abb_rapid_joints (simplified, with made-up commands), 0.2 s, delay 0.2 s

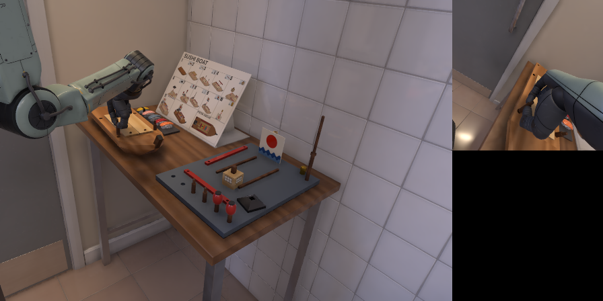R joints -43 -1 102 33 -84 -60, 294 367 926, -2 -1 -100, -27 96 0, 0, tips 22 41 128, 24 68 131, 8 54 76, -13 52 67. Torso joints 820. Base. Camera 230 -644 1372, 38 80 -46, 92 -37 10
MoveAbsJ [-43.5,-1.1,102.2,32.7,-83.8,-60.5], v10, fine, tool0;
g_MoveTo 0.4;
Set_thumb [22.1,41.3,128.2];
Set_index [24.4,67.9,130.8];
Set_middle [8.3,53.6,76.1];
Set_ring [-13.5,52.2,67.4];
Set_torso [819.7];
Set_base [0.0,0.0,0.0];

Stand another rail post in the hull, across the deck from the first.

MoveAbsJ [-43.2,-0.4,99.9,33.2,-83.9,-60.7], v50, fine, tool0;
g_MoveTo 0.0;
Set_thumb [23.1,45.0,127.0];
Set_index [25.3,64.1,129.2];
Set_middle [8.3,53.1,76.8];
Set_ring [-13.5,52.3,67.4];
Set_base [0.1,0.0,0.0];
